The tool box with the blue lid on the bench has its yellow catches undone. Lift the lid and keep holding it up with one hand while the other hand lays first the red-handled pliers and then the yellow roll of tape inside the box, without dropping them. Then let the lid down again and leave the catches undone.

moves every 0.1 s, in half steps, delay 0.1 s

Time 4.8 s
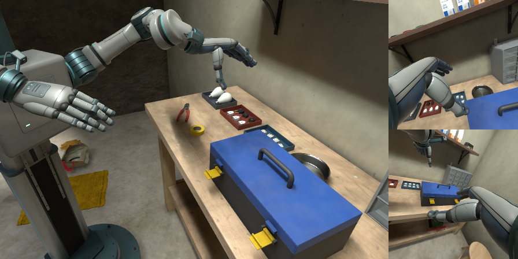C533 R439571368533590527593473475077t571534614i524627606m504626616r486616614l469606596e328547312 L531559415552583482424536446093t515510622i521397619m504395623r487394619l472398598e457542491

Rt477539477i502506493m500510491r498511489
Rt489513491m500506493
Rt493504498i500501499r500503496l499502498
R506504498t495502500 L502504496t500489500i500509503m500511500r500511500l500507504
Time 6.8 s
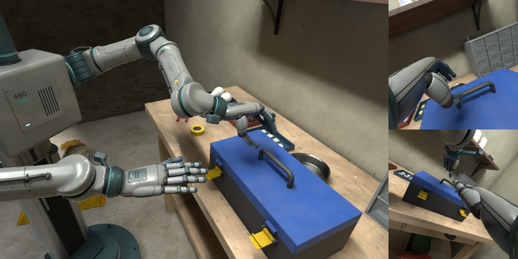C533 R488616355549585520585448512026t556604574i527640592m504650597r483641592l460621580e368565309 L547592383556581481420546462042t515480622i521423623m504423623r488422620l473421607e465552461

R560558488492490486500 L504508492
R548546490494492489500
R538536493495494491500
R525524496497496493500
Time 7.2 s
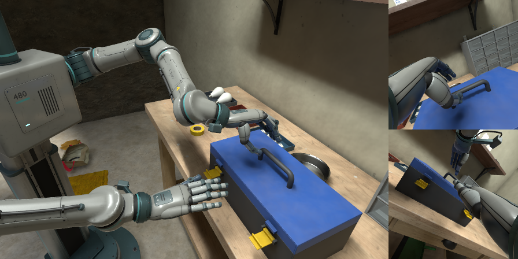C533 R502629352555582519579442522026t556604574i527640592m504650597r483641592l460621580e378580313 L548594380556581482420547463044t515482622i521423623m504422623r488422620l473421607e465553458

R510510497
R503502498
hold
hold
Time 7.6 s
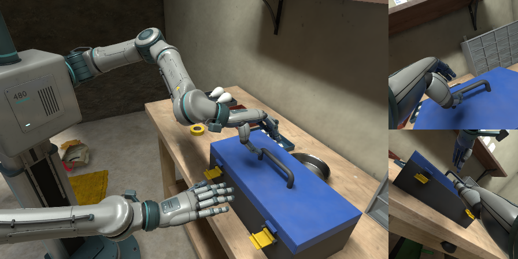C533 R505632351557580518576440525026t556604574i527640592m504650597r483641592l460621580e380585315 L548594380556581482420547463044t515482622i521422623m504422623r488422620l473421607e465553458

L504510502t500499500i500501500r500505500l500504501
L507520502498502501500t500493499i500504500m500501500r500506500l500505501e505516503
L510528500t500496500i500505500m500504500
L513530500499500498500t500497500i500504500m500505500r500503500l500503500
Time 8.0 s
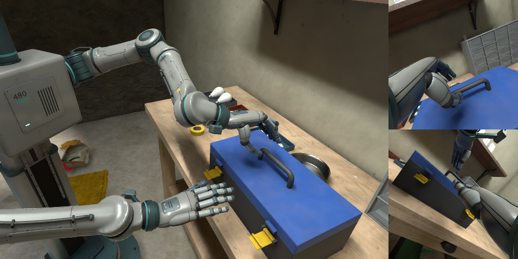C533 R505632351557580518576440524026t556604574i527640592m505650597r483641592l460621580e380585315 L549597381555581481419547464039t515478621i521425623m504423623r488427620l473425608e466556458

L509530498t500498501i500504500m500504500l500502500
L507528497t500498500i500501500m500501500
L507522499t501489497i500505499m500503499
L504516499t500496499i500501500m500501500
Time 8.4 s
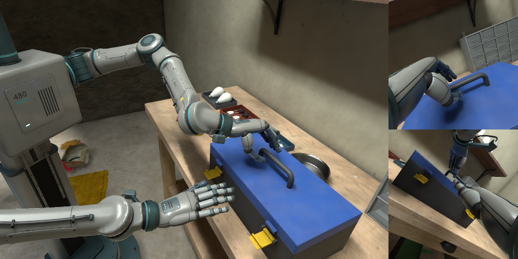C533 R505632351557580518576440524026t556604574i527640592m505650597r483641592l460621580e380585315 L551603380556580481420547463033t515476622i521429623m504427623r488429620l473427608e466558457

L502508499t501490497i500505499m500503499
Lt500501501i500498500m500499500
Lt500493499i500503500m500502500
Lt499501502i500501501m500504501r500506500l500508500
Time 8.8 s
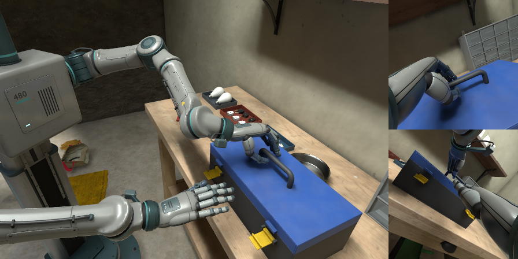C533 R505632351557580518576440524026t556604574i527640592m505650597r483641592l460621580e380585315 L552605380556580481420547463022t516468620i521432622m504429622r488429620l473427608e467559456

Lt499495502i500507500m500510501r500512500l500513500
Lt499501502i500509499m500511500r500512500
Lt500498501i500504500m500505500r500506500l500505500
Lt500497500i500501500m500504500r500503500l500502500
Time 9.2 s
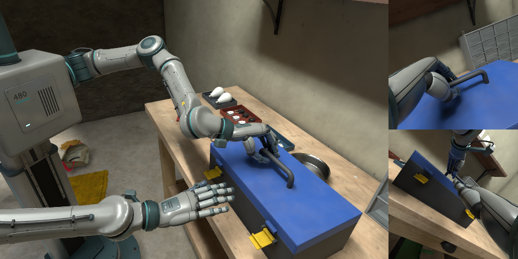C533 R505632351557580518576440525026t556604574i527640592m504650597r483641592l460621580e380585315 L552605380556580481420547463011t515466622i521439622m504440623r488441620l473439608e467559456

Lt500498499i500498500m500500499
Lt501489496i499504499m500504499
Lt502482492i499510498m500506498
L500498500498500501500t502482492r500502500l500503500
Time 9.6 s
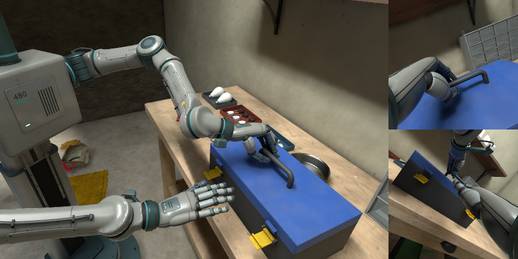C533 R505632351557580518576440524026t556604574i527640592m505650597r483641592l460621580e380585315 L552605380556580481420547463007t515462621i521439622m504442622r488442620l473440608e467559456

L505492503498500507500i500510498
L511484504496500514500t503483493i500511497m500504499r500503500l500503500
L517478509491500520500t503481491i500511497
R501500502 L522476511487500526500t503479491i499512497
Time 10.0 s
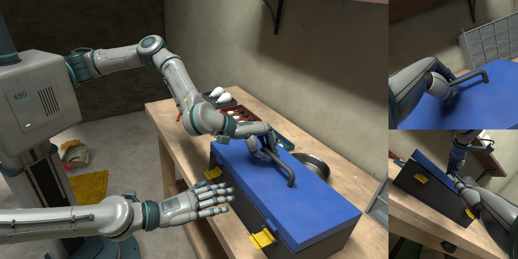C533 R505632351557580518576440524026t556604574i527640592m505650597r483641592l460621580e380585315 L553604381552583479417542462002t515460621i521441622m504445621r488444620l473443607e466558457

R513500507 L526474510487500528500t503478490i499512496m500504499r500502500l500502500
R527500514 L526474510488500530500
R540500522 L520482509490500523500
R551498526 L515488506493500513500t504480490i500513496m501504498r500504498
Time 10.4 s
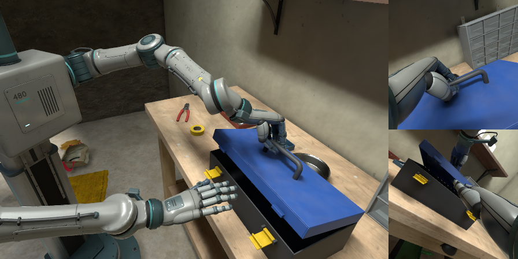C533 R508632353557580518576440525026t556604574i527640592m504650597r483641592l460621580e383585316 L557599383533590470411520459001t515459621i520440622m504446622r487446620l473445607e466558457

R557496529 L507492502496500508500
R551494528
R542490523
R530484515
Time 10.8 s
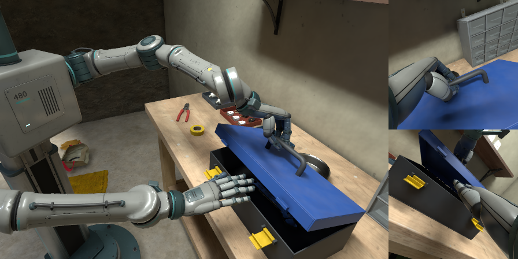C533 R519632359557580519576440525026t556604574i527640592m505650597r483641592l460621580e394584325 L559598384526591467410511459001t515459621i521441622m504446622r487448619l473446607e466558456

R517482509
R507486505
hold
Rm500500501
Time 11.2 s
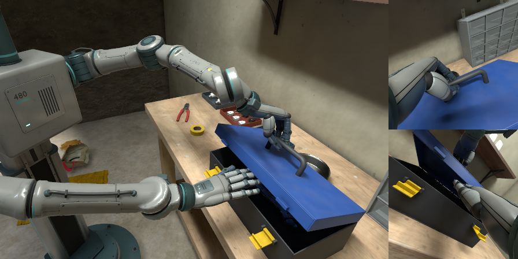C533 R524629362557580518576440524026t556604574i527640592m505650597r483641592l460621580e398582328 L559598384527591467410512459001t515459621i521440622m504446622r487448619l473446607e466558456

hold
hold
L500498500t503485493i499510497r501501500
Rm500501499 Lt501495498i500503499m500501499r500501500
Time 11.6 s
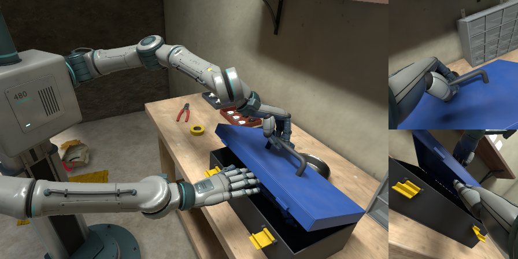C533 R524628362557580518576440524026t556604574i527640592m505650597r483641592l460621580e398582328 L559598384527591467410512459001t515459621i521440622m504446622r487448619l473446607e466558456

Rm500500499 Lt500501500i500499500m500499500r500499500l500499500
Lt500503500i500497500m500497500r499496500l500497501
Rm500501499 Lt500504500i500495500m500495500r500496500l500495501
Rm500501500 Lt501514500i500487500m500487500r500488500l500487501
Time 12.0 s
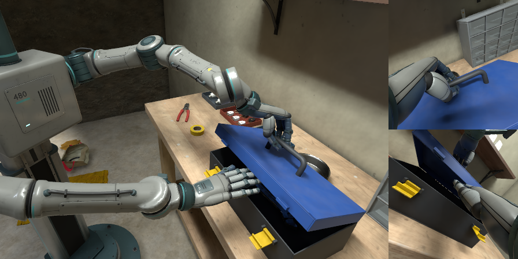C533 R524628362557580518576440524026t556604574i527640592m505649598r483641592l460621580e398582328 L559597383527591467410512459007t514462621i521438622m504444622r487445619l473444607e466558456

R500498500m500501499 Li500490501m500487501r501490500l500490500
Rm500501498 L500502500t500508501i500497501r501492499l501494500
R500498500m500502497 Lr500493500l500494500
Lr500495500
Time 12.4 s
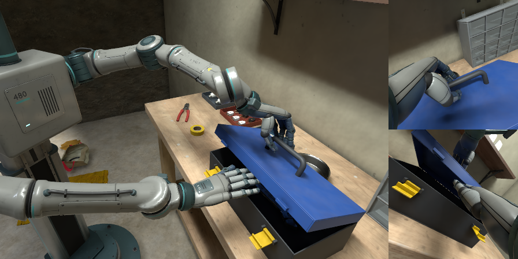C533 R524628362557580518576440524026t556604574i527640592m505649598r483641592l460621580e398582328 L559597383527591467410512459030t515475622i521429623m504430623r488432619l473431608e466558455

Rm500502497 L498498501t500504500i500497500m500496500r500493500l499492499
Rm499502497 L500488503t500505500i500495500m500495500r500494500l500494499
Rm499501498 L501474507
L498464517l500498500e501490517
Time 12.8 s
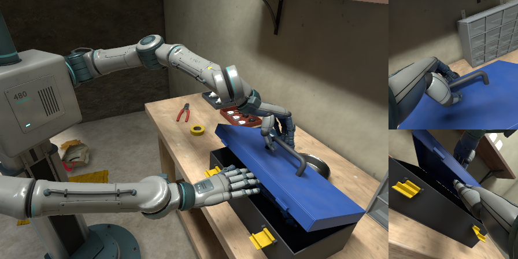C533 R524628362557580518576440525026t556604574i527640592m505650597r483641592l460621580e398582328 L559596384527591467410512459037t515478622i521426623m504426623r487425619l473424607e466558456

Rm499501497 L494462528503502500500t500504500i500497500m500496500r500497500l500496499e502488529
Rm500501498 L483476547507504502500t500515500i500485499m500485500r500485500l499486496e501484553
Rm500499500 L474492564510506503500e500486574
L468504579512508503500e497490589
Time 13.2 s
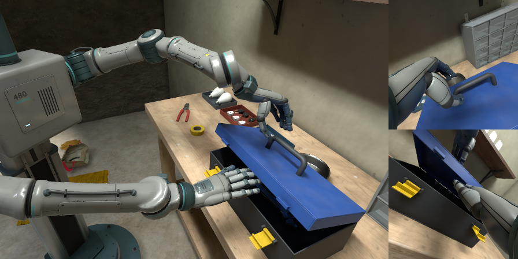C533 R524628361557580518576440525026t556604574i527640592m504649597r483641592l460621580e398582328 L556589392526592470409513461057t515488622i521416623m504416623r487415620l472414605e466555463

Rm500501500 L462512587515510506500l500498499e492496593
Rm500502498 L458518592516510508500e487502595
L458520592515508506500e482508589
Rm500501499 L457522591517508505500e476514588
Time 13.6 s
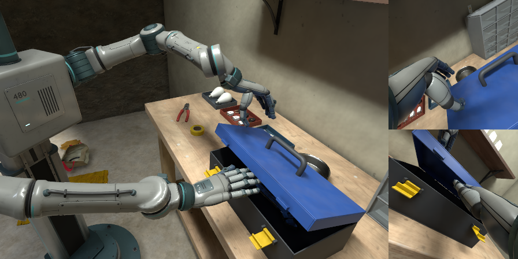C533 R524628362557580518576440524025t556604574i527640592m504648598r483641592l460621580e398582328 L548592411521595478406514469069t515494622i521410622m504410623r487410619l472410604e464554483

R500498500 L456524589518510506500
R502488503498500501500 L456526589516510508500
R505476503 L455528587515510506500
R511464507498500504500m500502498 L455530587517510505500
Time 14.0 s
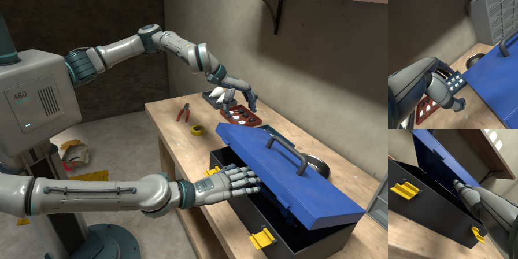C533 R524626362557580518577441525025t556604574i527640592m504648598r483641592l460621580e398580329 L538597431518598489404515477069t515494622i521410622m504410623r487410619l472410604e458558502

R515454506498500507500m501502498 L453532586518510506500
R516452508496500508500m501503497 L453534586516508508500
R519454508495500507500 L453536586515510506500
R523456510497500505500m500502497 L454536583517510505500
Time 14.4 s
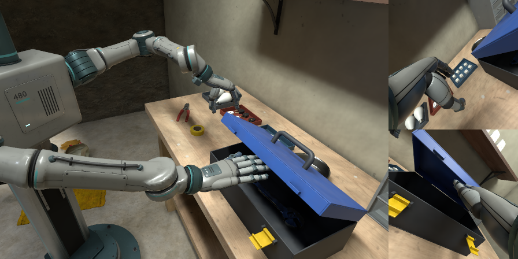C533 R528616364552584516580445526026t556604574i527640592m504650597r483641592l460621580e403565336 L526606453514599501402514487069t515494622i521410622m504410623r487410619l472410604e445569521

R526456510497500505500e526448558 L452536584517510505500
R527460512497500505500m500500499e526458564 L452534581517510505500
R530460512497502505500e526476564 L452536584517508505500
R526470510497502505500m500501498e521492552 L452536581515508506500e422550534
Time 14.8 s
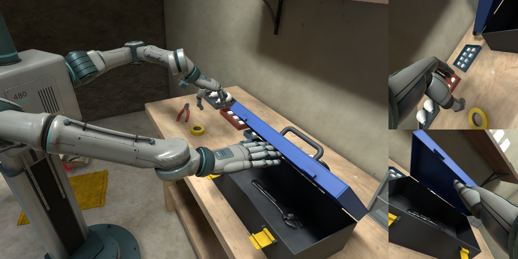C533 R533608366549586515582449527026t556604574i527640592m505650597r483641592l460621580e408558345 L517613469512599511401512495069t515494622i521410622m504410623r487410619l472410604e434579529

R519480508498500504500 L452536581515510506500e416546529
R508490504m500501499 L451536583517510505500e411544523
L451536580515508503500
L451534580515508503500
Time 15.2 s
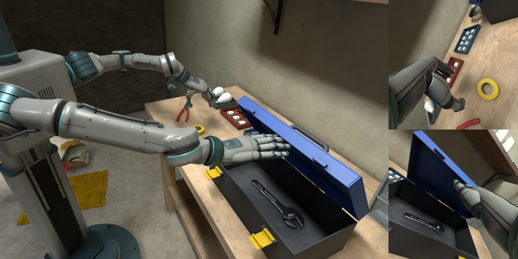C533 R536604367546587514583452528026t556604574i527640592m505650596r483641592l460621580e411557354 L506621488510597522400509503069t515494622i521410622m504410623r487410619l472410604e415590536

L450536581517510505500
L451536580515510503500
Rm499501499 L452534574515508503500
L459528561512506503500
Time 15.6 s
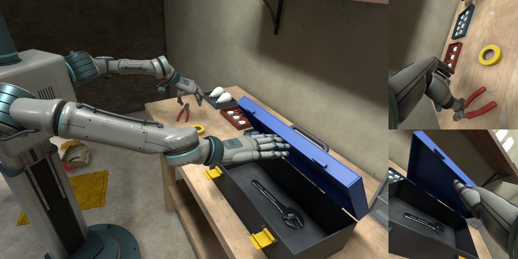C533 R536604367547587514583451528026t556604574i527640592m504650596r483641592l460621580e411557354 L493629508509593535401506512069t515494622i521410622m504410623r487410619l472410604e389597536

L469520545510504503500
L483510524506502501500e472492497
L495504507
hold
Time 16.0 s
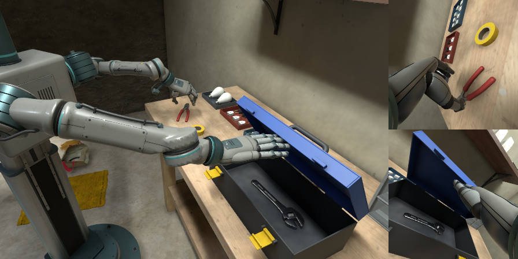C533 R536604367547587514583451528026t556604574i527640592m504650596r483641592l460621580e411557354 L489632514510592539401505514069t515494622i521410622m504410623r487410619l472410604e381597535

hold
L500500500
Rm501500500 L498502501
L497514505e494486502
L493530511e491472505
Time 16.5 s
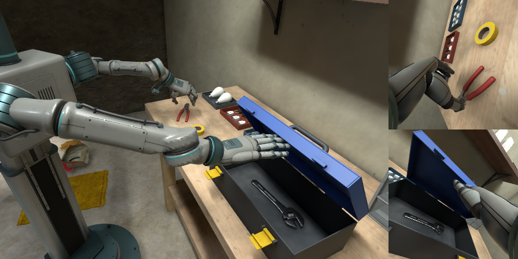C533 R536604367547587514583451528026t556604574i527640592m505650597r483641592l460621580e411557354 L488633515509592539401504514069t515494622i521410622m504410623r487410619l472410604e381596535

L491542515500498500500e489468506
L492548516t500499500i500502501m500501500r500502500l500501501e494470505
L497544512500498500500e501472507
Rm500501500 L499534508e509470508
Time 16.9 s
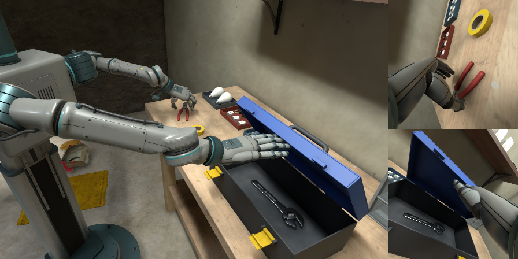C533 R536604367547587514583451528026t556604574i527640592m505650597r483641592l460621580e411557354 L487642518509591539401504513068t515494622i521411623m504411623r487411619l472410604e379590536

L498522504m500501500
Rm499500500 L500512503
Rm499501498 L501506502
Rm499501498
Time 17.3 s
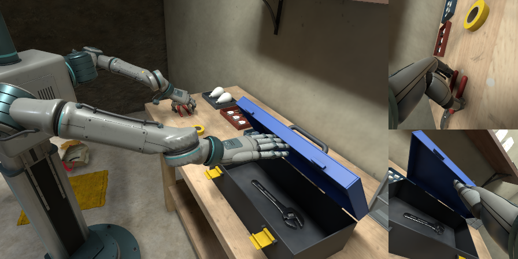C533 R536604367547587514583451528026t556604574i527640592m504649598r483641592l460621580e411557354 L487646519509591540401504512067t515493622i521412623m504412623r487411619l472411604e380587537

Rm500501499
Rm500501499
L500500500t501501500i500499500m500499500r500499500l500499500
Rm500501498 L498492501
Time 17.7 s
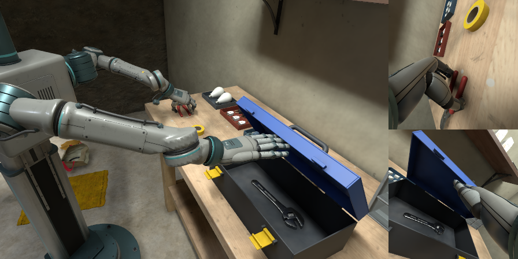C533 R536604367547587514583451528026t556604574i527640592m504650597r483641592l460621580e411557354 L487646519509591540401504512067t514493622i521412623m504412623r487411619l472411604e381587537

Rm500501499 L500482503500498500500i500499500
L499474508500492500500r500499500
L496474514500484500500
Rm500502498 L493482521500476500500
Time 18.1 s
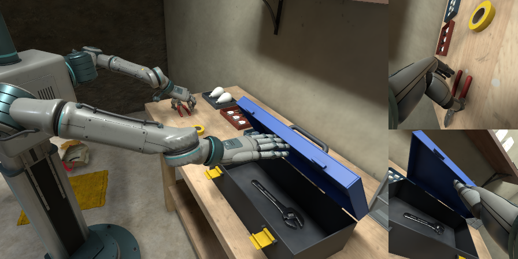C533 R536604367547587514583451528026t556604574i527640592m504650597r483641592l460621580e411557354 L487642520507591540400504508068t515494622i521411623m504411623r487410619l472410604e380586537

Rm500501499 L493492526500470500500
L491496530500468500500
L490500529502468499500
Rm501500499 L493508526503470500500
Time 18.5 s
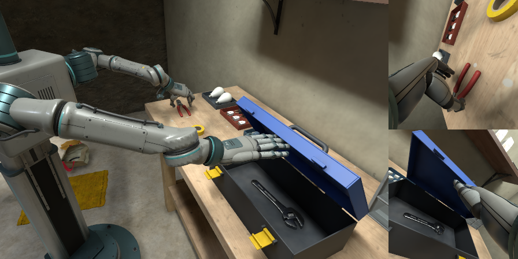C533 R536604367547587514583451528027t556604574i527640592m504650596r483641592l460621580e411557354 L485640526498592540401504485068t515494622i521411623m504411623r487410619l472410604e381587537

L495516522501474502500t500499500r500501500l500501500
L496522514500484500500t500494500i500503501m500502500
Rm501500500 L496524508500492500500t500499500i501500500m500500499
R500498500m500499501 L498520504t500494500i500503501m500502500r500501500
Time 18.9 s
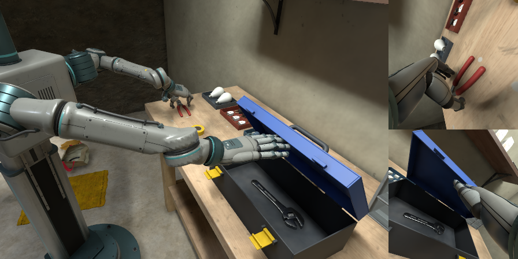C533 R536605367547587514583451528026t556604574i527640592m505650597r483641592l460621580e411557354 L483644530492592539405504470064t515491622i521412623m504412623r487411619l472411604e383588537

L500514500t500502500i500499500m499500500l500502501
L500508500m500500501
Rm500500501 Li500499500l500501500
Lt501504500l500499500
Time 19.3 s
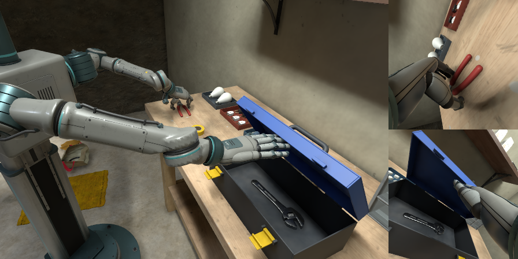C533 R536604367547587514583451528025t556604574i527640592m505648598r483641592l460621580e411557354 L483646530491592539405504469063t514490622i521412623m504412623r487411619l472413605e384588537

Rm499501499
Rm499502497 Lt502505500m500500499
Lt501498500i500505500m500506499r500506500l500503501
Rm500503497 Lt501491501i500511500m500512500r500512500l500511503
